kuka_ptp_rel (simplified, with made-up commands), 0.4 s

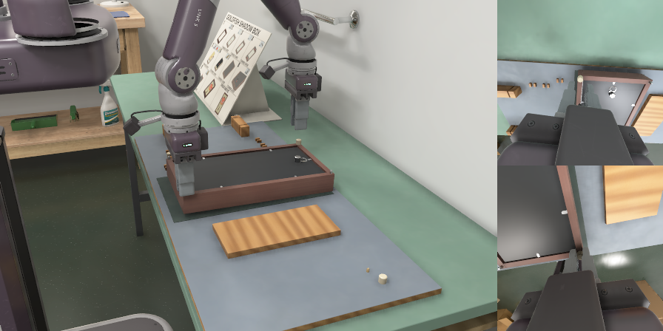R joints -11 35 62 104 1 -22 10, 239 -157 78, 0 0 -100, 0 -100 0, 12. L joints -20 74 11 52 0 42 13, 554 12 112, 0 0 -100, -12 -99 0, 22. Torso joints 828. Base. Camera 83 -977 524, 30 85 -44, 94 -33 0

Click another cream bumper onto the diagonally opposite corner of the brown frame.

R: PTP_REL {A1 0.01, A2 0.80, A3 0.07, A4 -0.75, A5 0.00, A6 -0.11, A7 -0.01}
R: GRIP(0.0)
